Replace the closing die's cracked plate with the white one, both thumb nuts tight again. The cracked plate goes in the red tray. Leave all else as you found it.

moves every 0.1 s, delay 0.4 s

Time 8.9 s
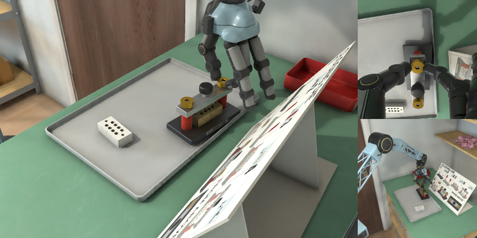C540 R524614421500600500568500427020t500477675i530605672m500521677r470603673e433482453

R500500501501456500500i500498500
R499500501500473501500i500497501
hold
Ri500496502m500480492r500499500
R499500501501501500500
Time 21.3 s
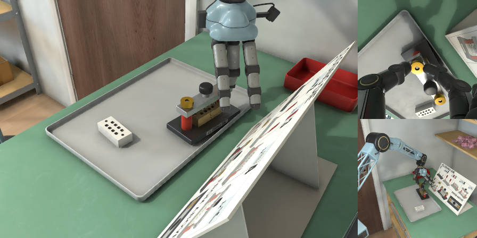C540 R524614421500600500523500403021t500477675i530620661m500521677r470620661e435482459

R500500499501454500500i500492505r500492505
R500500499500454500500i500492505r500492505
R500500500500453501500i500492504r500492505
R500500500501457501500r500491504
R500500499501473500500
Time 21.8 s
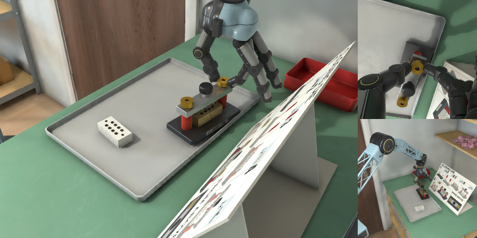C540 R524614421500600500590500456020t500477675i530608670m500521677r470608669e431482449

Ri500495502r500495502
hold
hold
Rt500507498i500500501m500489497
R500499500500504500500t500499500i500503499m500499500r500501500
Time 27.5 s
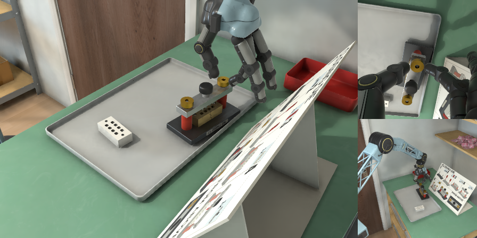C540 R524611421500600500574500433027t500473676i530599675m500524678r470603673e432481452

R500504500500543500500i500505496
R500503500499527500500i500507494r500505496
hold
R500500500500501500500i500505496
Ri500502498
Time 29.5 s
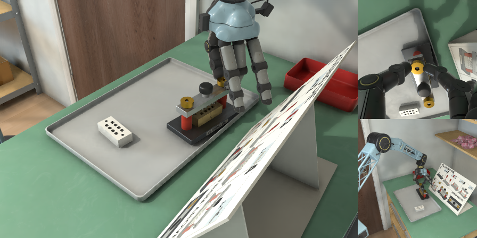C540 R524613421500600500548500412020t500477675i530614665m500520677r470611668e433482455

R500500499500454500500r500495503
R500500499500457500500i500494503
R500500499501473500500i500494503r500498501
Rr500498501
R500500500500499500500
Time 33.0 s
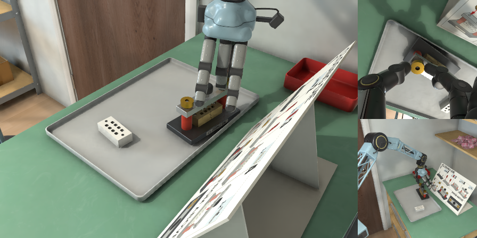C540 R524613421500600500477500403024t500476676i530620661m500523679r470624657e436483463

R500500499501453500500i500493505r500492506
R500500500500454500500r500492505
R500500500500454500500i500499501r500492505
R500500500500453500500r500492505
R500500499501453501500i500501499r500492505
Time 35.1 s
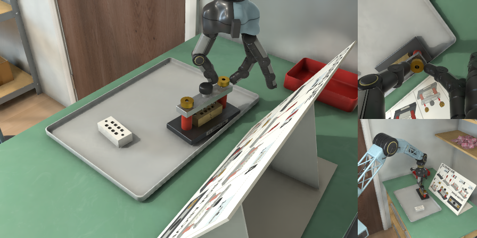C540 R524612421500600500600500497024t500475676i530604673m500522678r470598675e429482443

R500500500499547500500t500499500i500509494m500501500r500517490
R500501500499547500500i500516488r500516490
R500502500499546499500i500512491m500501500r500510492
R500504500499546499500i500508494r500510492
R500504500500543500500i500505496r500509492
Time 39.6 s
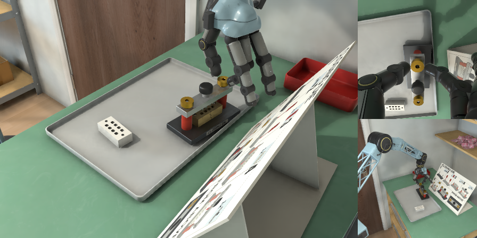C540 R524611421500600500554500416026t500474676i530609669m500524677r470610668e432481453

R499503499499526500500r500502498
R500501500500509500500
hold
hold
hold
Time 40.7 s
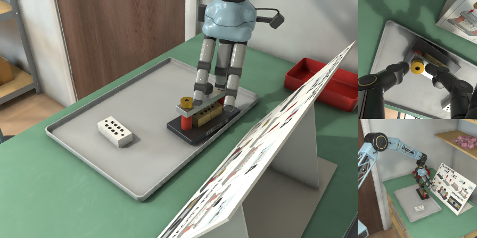C540 R524613421500600500471500404029t500472676i530624658m500525678r470624657e436483463

R500501500500473501500t500511496i500495504m500482493r500494505
R500501500500461500500t500514494i500491507m500477490r500493506
R500500500500455500500i500491507m500478491r500492506
R500500500500453500500t500514495i500492506r500492506
R500500500501453500500i500492505m500478492r500492506
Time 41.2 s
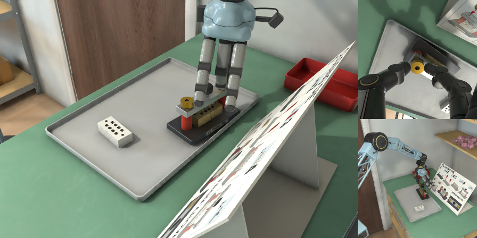C540 R524613421500600500477500403024t500475676i530624658m500523679r470624657e436483463

R500499500501454500500i500492505r500492505
R500500500501454501500i500492505r500492505
R500500500500453501500i500492505r500492505
R500500500501453500500i500492505r500492505
R499500500501454500500i500493504r500492505
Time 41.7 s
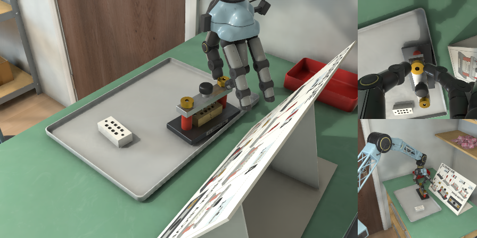C540 R524613421500600500556499417021t500477675i530612667m500521677r470613666e433482454

R500500500501454500500r500492504
R500500500500464500500
R500500500500483500500
Ri500499500r500498501
hold
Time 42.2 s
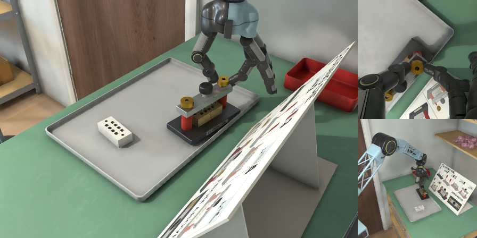C540 R524613421500600500600500491021t500477675i530600674m500521678r470601673e429482443

hold
Rt500507498m500489497
R500499500500503500500t500499500m500499500r500501500
R500497500500518500500m500501500
R500496500500535500500
R500495500500544500500t500499500m500501500
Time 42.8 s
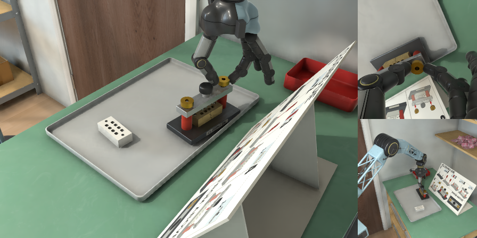C540 R524613421501600500597500524021t500476675i530597675m500520678r470595676e428482440

R500496500500546500500
R499498500499546500500t500497500m500502500
R499500500499546500500t500499500e505500516
R500500500500547500500t500499500i500512494m500502500r500511493
R500501499500547500500i500519489m500502500r500520488
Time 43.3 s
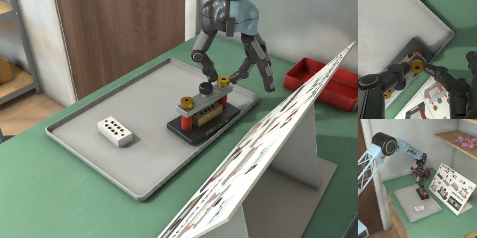C540 R524612421500600500598500480024t500475676i530597675m500522678r470596676e429481445

R500501500499546500500t500499500i500521486r500520487
R500502501499546500500i500515488r500516489
R500503500500547499500i500510492r500511492
R500504499500544499500i500506495r500508494
R500503500499527500500
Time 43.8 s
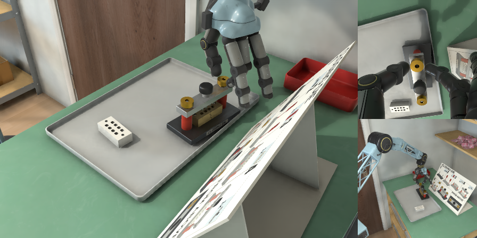C540 R524612421500600500546500411028t500473676i530607670m500525678r470605671e432481454

Ri500501499
Ri500503497r500501499
hold
Rt500502500i500503497m500498500
Rt500505500m500495500
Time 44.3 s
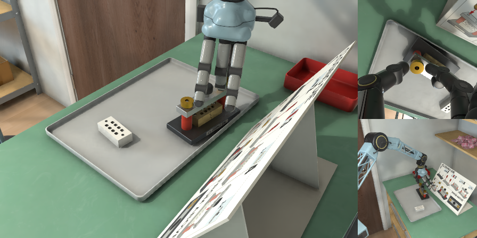C540 R524613421500600500472500404030t500472676i530623659m500525678r470624658e436483463

R499499499m500495500
R499499499500499500500t500505500m500494500
Rt500503499i500502498m500495498r500499500
R500500500501499500500t500509497i500499500m500487495r500496504
R500500500501496500500t500514494i500496504m500479491r500493506
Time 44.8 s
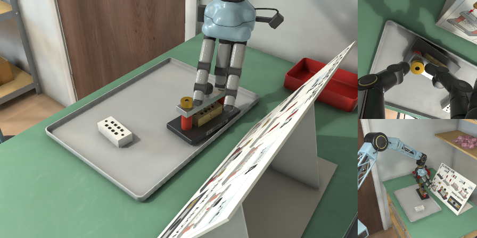C540 R524613421500600499471500404026t500474676i530622660m500523678r470624657e436483463

R500500500500482500500t500514494i500493505m500478491r500492506
R500499500500466500500t500515494i500493505m500478491r500492506
R500499500500457500500i500492506r500492506
R500499499500454500500t500514495i500492505r500492505
R499499500501453500500i500492505r500492505
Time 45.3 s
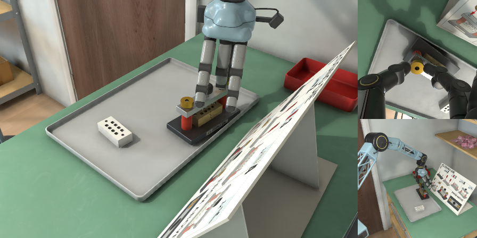C540 R524613421500600500478500402022t500476676i530617663m500521678r470620661e435483462

R500499500501454500500i500497502r500492505
R500499500501454500500i500495503r500492505
R500499500500453501500r500492505
R500500500500453501500i500498501r500493504
R500500500501454500500i500499501
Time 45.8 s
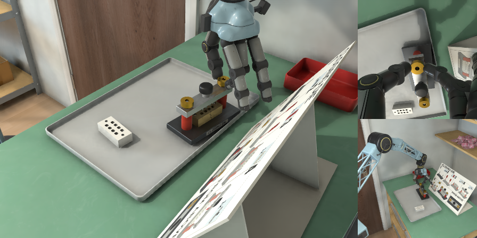C540 R524613421500600500557500418021t500476675i530605671m500521678r470607670e433482454

R499500500501454500500
R499499499501456500500
R500498500500473500500i500502498r500499500
R500497500500491500500i500504497
R500496500i500503498r500499500
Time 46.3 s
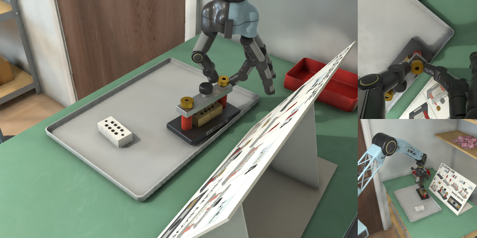C540 R524613421500600500600500492021t500476675i530603673m500521678r470598675e430482444

R500496500i500497501r500498501
hold
hold
Ri500496502
Ri500495502
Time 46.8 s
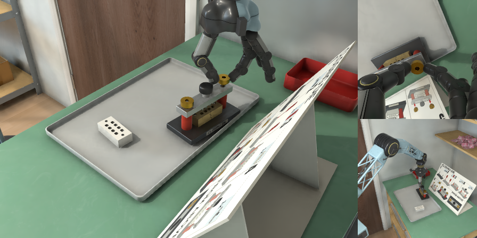C540 R524612421500600500597500525021t500476675i530606671m500521678r470596676e428482439

R499499501
R497495505500498500500
R494493512500494500500
R488504525500488500500
R482520538500483500500
R480529542500481500500
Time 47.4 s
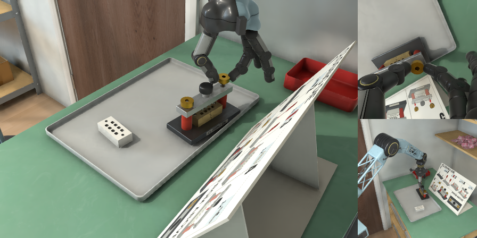C540 R524611421500600500597500525021t500476675i530596676m500521678r470595677e427481439

R481530538500482500500
R485532528500487500500
R490532520500491501500
R495525510
R498517503501499500500
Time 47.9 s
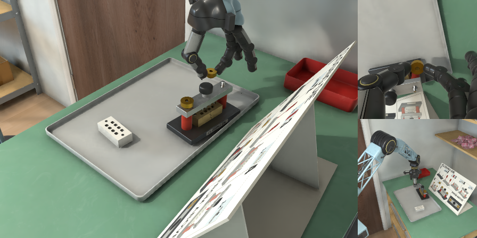C540 R517617436500600500588500547021t500476675i530595676m500521678r470595677e426478443

R500508500
hold
R500501500
hold
Rt500511496i500499500m500484494
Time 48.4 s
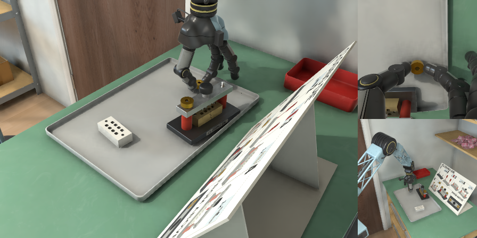C540 R513632445500600500581500559021t500476675i530595676m500521678r470595677e430482445

Rt500504499m500494498
Rt500499500i500501500m500500501
R500501500500499500500i500501500m500501500
R500499500t500499500
R500491500m500501500
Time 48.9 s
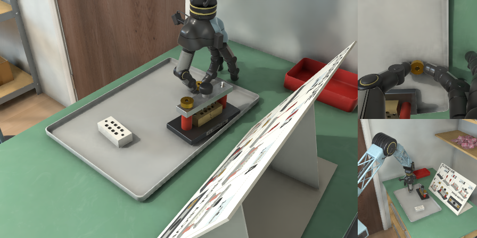C540 R513632445500600500581500559021t500476675i530595676m500521678r470595677e430482444

R500480499t500497500m500503500
R499469497500504500500t500493500i500509495m500507500r500510495
R499464494500510500500t500490500i500517491m500510500r500517491
R498463487500521500500i500520488m500509500r500522486
R496465481500532500500i500518488r500519487
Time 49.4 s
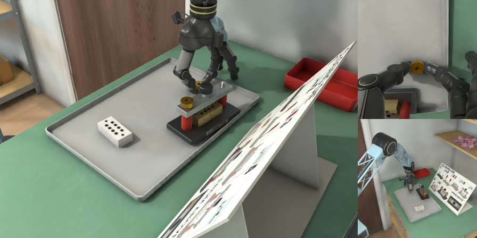C540 R513631446500600500580500560025t500474676i530596676m500523678r470595677e430482444

R495471477500539500500i500512490
R495478474500543501500i500509493r500508493
R495485473500545501500t500499500
R495488473500545500500i500503497r500503497
R494491474499545500500
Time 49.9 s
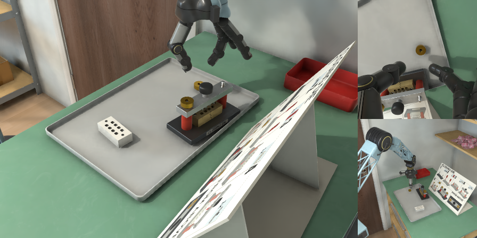C540 R512613440501600500594499533045t500465676i530615665m500533678r470616664e422471447

R495494474499545500500i500501499
R495496473500545500500i500503497
R494497473500545500500i500503497r500505496
R494498473499545500500i500505496e504502502
R495499474499544500500r500503497e505503502
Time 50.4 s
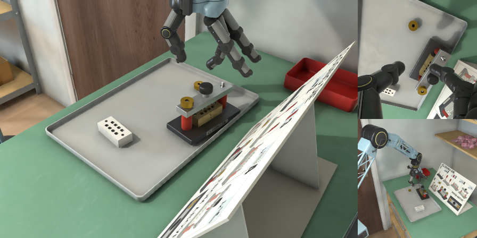C540 R508604426500600500588500452047t500464676i530622660m500534678r470620661e419467452

R495500473500544500500i500505496
R495502475500542500500
R496506480499534500500
R497509486499524500500
R498507493499512500500
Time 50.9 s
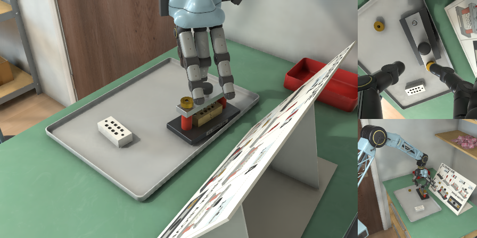C540 R505603412500600500521500402047t500464676i530622659m500534678r470625657e421468454

hold
hold
hold
R501505500500500500500t500501500m500498500
R501510500t500505500m500495500
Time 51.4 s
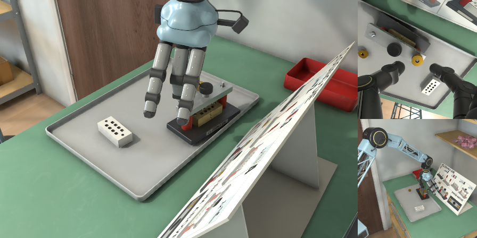C540 R503606402500600500466500406047t500464676i530625657m500534678r470625657e425471455

R501514500
R500515500t500505500m500495500
R500512500t500505500m500495500
R500508500t500505500m500495500
R500504500m500495500
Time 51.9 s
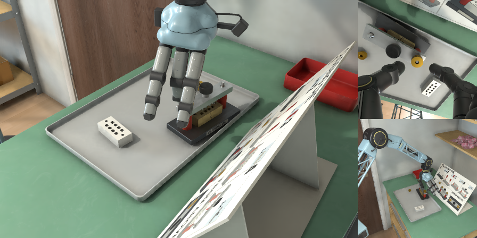C540 R504608402500600500466500406044t500465676i530625657m500532678r470625657e425472455

R499501500t500504500m500495500
R500500500500499500500t500504500m500495500
Rt500504500m500495500
R500500500t500504500m500499500
R500500500500497500500t500499500m500499499
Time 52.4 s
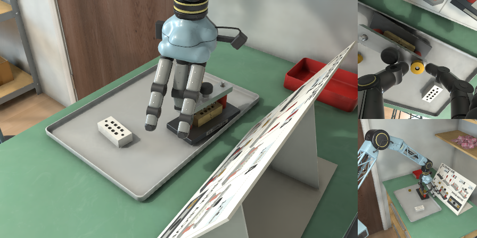C540 R504614402500600500466500406030t500472676i530625657m500525678r470625657e428475454

R500500500500483500500t500504499i500498502m500491497r500497502
R500500500501468500500t500509496i500494505m500482493r500493506
R500500500501458500500t500514495i500493506m500477491r500493506
R500500500500453500500i500492506r500492506
R500500500500452500500i500492506r500492506
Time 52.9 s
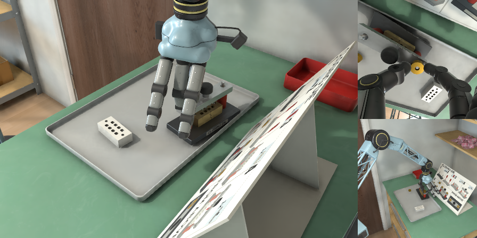C540 R504614402500600500469500405024t500476676i530625657m500523679r470625657e427475454

R499500500501452500500i500492506r500492506
R499500500501451500500i500492505r500492505
R500500500501451500500i500492505r500492505
R500500500500452500500i500492505r500492505
R500500500500452500500t500514495i500492505r500492505
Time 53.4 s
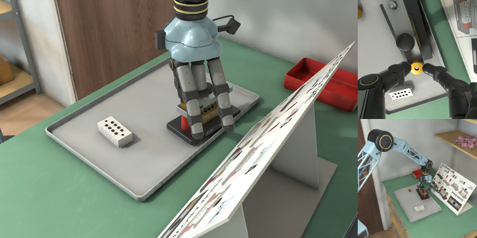C540 R504614402500600499544499410020t500476675i530616664m500520677r470615664e423474445

R500500499501452500500i500492505r500492504
R500500499501461500500i500493503r500493503
R500500499500480500500
Ri500497501r500496502
R500500499500500500500i500497501
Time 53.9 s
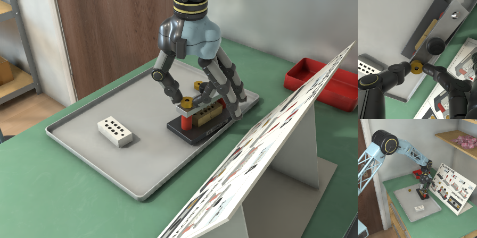C540 R504614403500600499598500480020t500476675i530604672m500520677r470604672e418473434

hold
hold
Rt500508497i500500501m500488496
R500499499500504500500t500501500i500501500m500499500r500501500
R500497499500519500500t500499500m500501500
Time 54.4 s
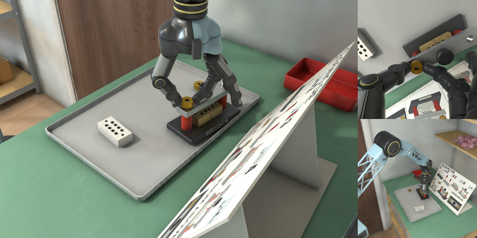C540 R504614403500600500598500517020t500476675i530597675m500520677r470595676e416474430

R500496499500534500500
R500496500499543500500t500499500i500501499m500500499
R500497500499548500500t500498500m500501500
R500498500500549500500m500502500
R500499500500549500500i500504498m500503500r500503498
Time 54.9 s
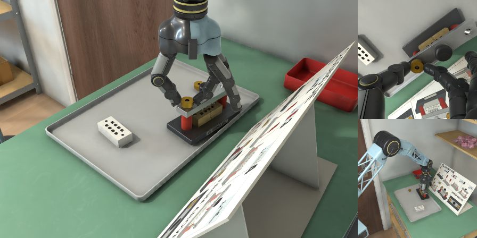C540 R504613402500600500600500499023t500475676i530596676m500522678r470596676e417474431

R500500500499548500500i500514492m500503500r500515492
R500501501499548500500t500499500i500520488r500517490
R500501500499549500500i500520488r500516490
R500503499499549500500i500515489r500514490
R500504500499548500500i500509493r500513490
